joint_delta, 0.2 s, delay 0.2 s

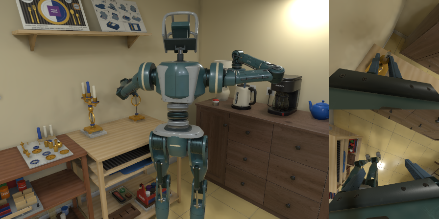R joints 114 84 -89 130 -71 108 -132, 299 -335 409, 0 0 -100, 0 -100 0, 110. L joints 40 49 -11 56 -109 61 -39, 619 533 235, 69 -18 -70, -26 -97 0, 23. Torso joints 483. Base. Camera -1283 -243 696, 93 24 -28, 25 -97 -2

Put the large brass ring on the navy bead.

R500501500500500500499500 L482459496413523433413488 B500500500
